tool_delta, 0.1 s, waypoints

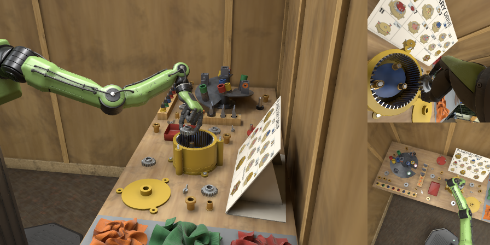R 3 610 1201, -30 89 -34, 75 0 -66, 32, tips 14 15 124, 15 78 125, 6 45 63, -10 43 56. Base. Camera 782, -1 44 90, 100 2 0

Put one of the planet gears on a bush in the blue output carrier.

R507500506500500500486t502524495i502476495m500500500r500499500 B500500499
